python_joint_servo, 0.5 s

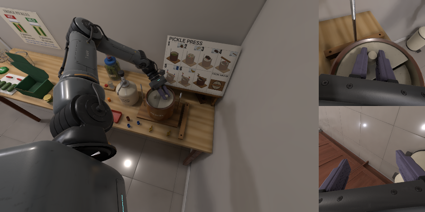R joints 1 34 -69 86 -70 -34 -139, -33 -165 658, -63 10 -77, 76 -8 -64, 94. L joints 34 98 -80 89 -14 57 -142, 341 524 972, 36 -74 -57, -90 -43 -1, 21. Torso joints 571. Base. Head 75 57. Camera 178 67 1611, 14 52 -84, 97 -25 0
right.servo_j([0.011, 0.600, -1.202, 1.504, -1.224, -0.590, -2.429])
right.gripper.move(0.094)
left.servo_j([0.597, 1.717, -1.391, 1.547, -0.238, 0.997, -2.472])
left.gripper.move(0.021)
torso.move(0.571)
base.move(0.000, 0.000, 0.000)
head.move(1.315, 0.998)

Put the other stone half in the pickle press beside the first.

right.servo_j([0.012, 0.599, -1.202, 1.503, -1.224, -0.589, -2.429])
left.servo_j([0.587, 1.692, -1.406, 1.522, -0.214, 0.997, -2.475])
left.gripper.move(0.000)
head.move(1.313, 0.998)
